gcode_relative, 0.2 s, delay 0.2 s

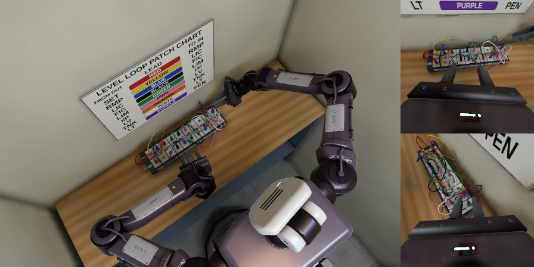R 620 -224 136, 33 64 -70, 89 -46 -1, 22. L 461 30 200, 78 -16 -61, -20 -98 0, 50. Base. Camera 109 148 1319, 34 -17 -93, -57 -82 -5

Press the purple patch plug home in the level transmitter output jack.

T1 G91 G1 X0.4 Y0.2 Z-0.2
